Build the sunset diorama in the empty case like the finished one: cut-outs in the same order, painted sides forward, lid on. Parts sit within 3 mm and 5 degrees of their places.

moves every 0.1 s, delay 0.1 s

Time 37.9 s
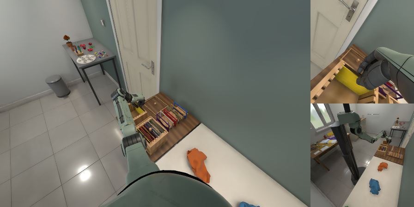C548 R465684417508599507574490567012t519541649i531573650m508570650r487549573e473635310 E517547

R501496500
R501489500i500499500r500500503
R500480499m500499500
R504475499m500499500
R514478497499501500500
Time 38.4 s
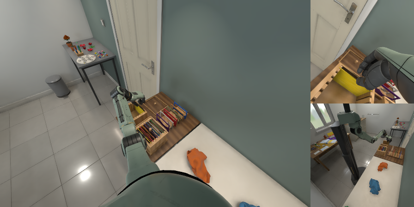C548 R465678417508599507574489567012t519540649i531571650m508572650r487548579e473635310 E517547

R527484494
R541491491500501500500
R552497487500502500500
R561503485500502500500
R565508484500502500500
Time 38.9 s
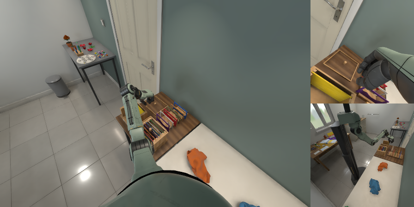C548 R485672412508599506575490565012t519540649i531571650m508571650r487548579e482641307 E517547

R565513484500502500500
R560514486500502499500
R552516487
R543516489500501500500
R533515492500501500500
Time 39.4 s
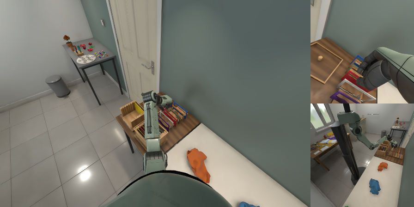C548 R518680404508600506577490563012t519540649i531571650m508571650r487548580e497650297 E517547

R524513494
R515510496
R508506498
R503502500
hold
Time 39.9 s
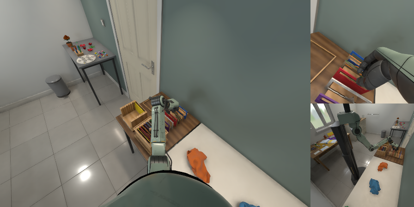C548 R528685402508600506577490563012t519540649i531571650m508571650r487548580e502653293 E517547

hold
R500505500
R500510500
R500514499
R500515499501500499500
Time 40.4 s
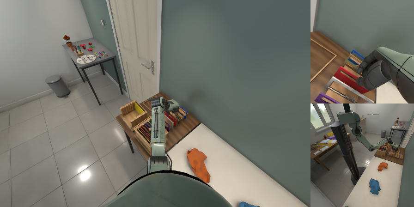C548 R528688402508600506577490563012t519540649i531571650m508571650r487548580e502653292 E517547

R500512500
R500507500
hold
hold
hold
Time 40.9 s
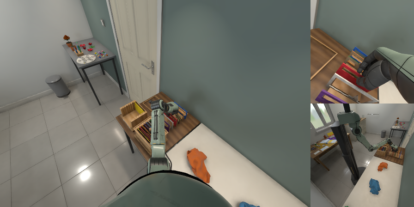C548 R528692402509599507577489562012t519540649i531571650m508571650r487548580e502654291 E517547

Rt500505500i500497500m500496500
Rt500506500i500495500m500495500
Rt500507500i500495500m500494500
Rt500506500i500495500m500494500
R500497500t500501500i500495500m500498500
R500493500t501506498i500498499m499498498
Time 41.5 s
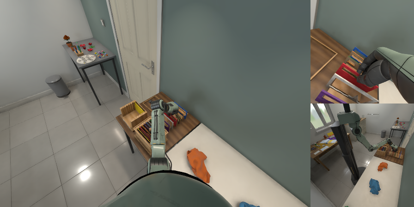C548 R528692402509599507577489562000t519546650i531566650m509565651r487548580e502654291 E517547

R500484500t501512496i499497498m499496497r500500497
R500474500t502515494i499496497m499494496r500500496
R500463500
R500455500t501513495i498493498m500493497r500500497
R494452502t501513496r500500497
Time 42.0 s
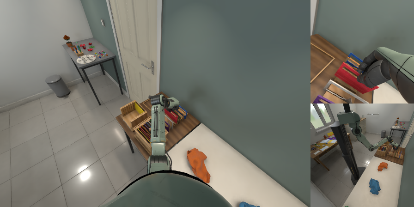C548 R528678402509599507577489562000t520548648i531566649m508565649r487548576e502652293 E517547

R485455503499500500500r500500497
R470460506498500500500r500501497
R453466510497500499500m499494498r500501497
R440475513497500498500
R433482514497500498500r500501497
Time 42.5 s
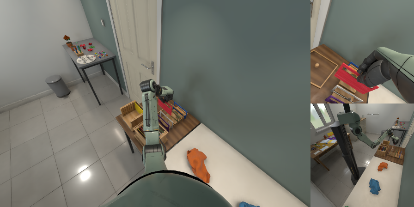C548 R512657405510599505577489563000t519548649i530565650m509565650r487549571e496645304 E517547

R431489514497500498500
R431495514497500499500
R436501513498500499500t501514495r499502499
R444505511498500500500
R455508509499500500500
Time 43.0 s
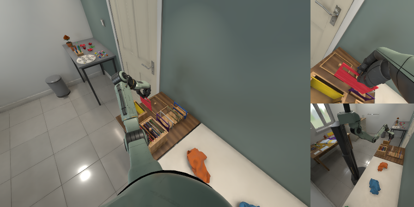C548 R475653412513599499577490563000t519548649i530565650m508565650r486551568e476632314 E517547

R465510507
R476510505
R486507503500499501500
R493504502
hold
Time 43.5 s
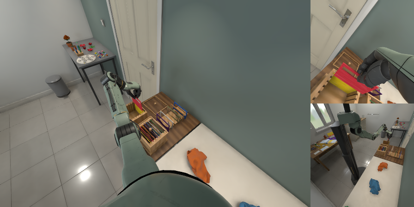C548 R461658415514599498577491563000t519548649i530565650m508565650r486552568e467624317 E517547

R499501500
hold
hold
hold
R501502500500499500500
R501505500500497500500
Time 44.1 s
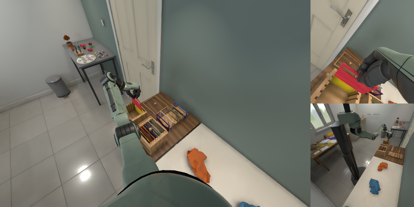C548 R460659416513599499577491564000t519548649i530565650m508565650r486552568e467624317 E517547

R501506500
R500505500
R500505500
R500506500
R500504500
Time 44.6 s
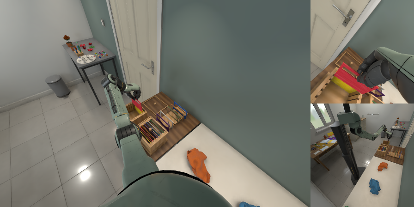C548 R460662416513599499575491565000t519548649i530565650m508565650r486552568e467625316 E517547

hold
hold
R499501501
R498502502499500500500
R499504501500500501500
R501505499
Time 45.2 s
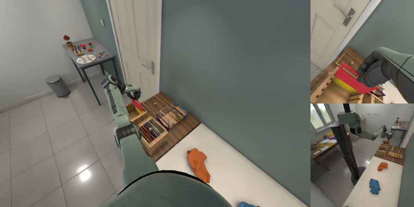C548 R460663416513599498575491565000t519548649i530565650m508565650r486552568e467625317 E517547

R502507498501500501500
R501507498502500501500
hold
hold
R500499500
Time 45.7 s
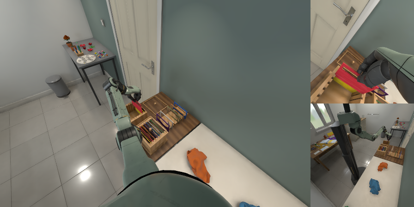C548 R460667415512599501575491565000t519548649i530565650m508565650r486552568e468628315 E517547

hold
R501501500
R502504498501500502500
R502509497503500503500
R503515496503500503500
R503519497503500502500
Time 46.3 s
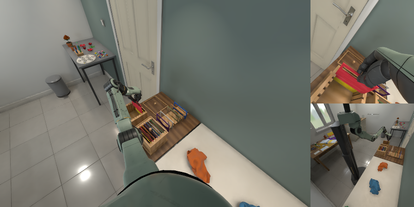C548 R460668415509600503576491565000t519548649i530565650m508565650r486552568e470630313 E517547

R502523498502500501500
R501525499
R501524499
R500520500
R500513500
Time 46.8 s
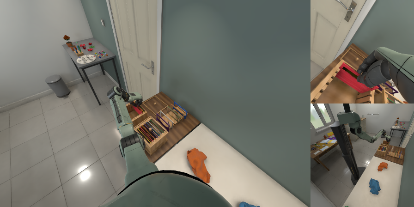C548 R461681414507600505576491565000t519548649i530565650m508565650r486552568e472635309 E517547

R500507500
R500503500
hold
Rt500513496m499493497
hold
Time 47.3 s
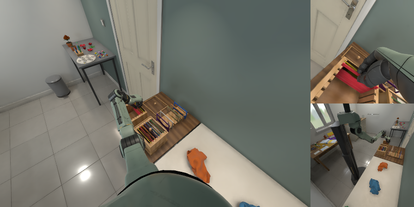C548 R461685414507600505576491565000t519548649i530565650m508565650r486552568e472635309 E517547

Rt500510497i499495498m499495497
Rt500504499i500499499m500499499
Rt501500500i500501500m500501500
hold
Rt500499499i500501500m500501500
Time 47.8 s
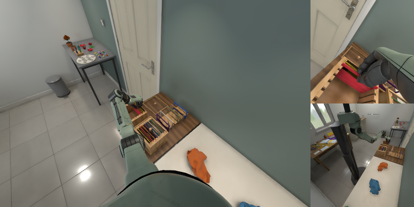C548 R461685414507600505576491565000t519546649i530566650m508566650r486552568e472635309 E517547

Ri500501500
Rt500497500i500503500m500503500
Rt500495500i500505500m500506500r500498503
Ri500504500m500505500r501497507
Rr501497508
